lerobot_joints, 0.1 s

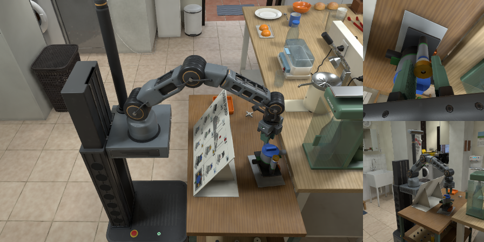R joints 11 45 71 0 64 -141, 616 -106 1044, 1 0 -100, 77 64 1, 26. Torso joints 585. Base. Camera 301 -969 1964, -4 72 -69, 100 2 -4
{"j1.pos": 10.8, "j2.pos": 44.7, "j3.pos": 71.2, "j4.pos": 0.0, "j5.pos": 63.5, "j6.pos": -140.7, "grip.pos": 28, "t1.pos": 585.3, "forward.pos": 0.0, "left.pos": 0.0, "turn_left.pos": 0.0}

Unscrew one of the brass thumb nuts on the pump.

{"j1.pos": 10.9, "j2.pos": 44.7, "j3.pos": 71.2, "j4.pos": 0.1, "j5.pos": 63.5, "j6.pos": -153.0, "grip.pos": 44, "t1.pos": 585.3, "forward.pos": 0.0, "left.pos": 0.0, "turn_left.pos": 0.0}
